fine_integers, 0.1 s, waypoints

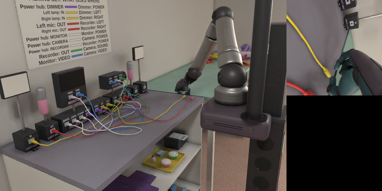R 453 -393 23, 0 -57 -82, 100 0 0, 9, tips 18 30 107, 18 64 108, 6 44 74, -10 40 66, -21 39 60. Base. Camera -188 1066 519, 53 -80 -30, -84 -54 -5
45285,-39340,2268,18752,18741,-5849,896,1750,2983,10658,1787,6408,10762,634,4351,7426,-986,4030,6622,-2125,3929,5983,0,0,0

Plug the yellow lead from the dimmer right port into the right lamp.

45409,-36934,2340,18741,18736,-5863,840,1748,3011,10686,1727,6351,10805,622,4399,7361,-997,4069,6538,-2101,3930,5991,38,-1379,0
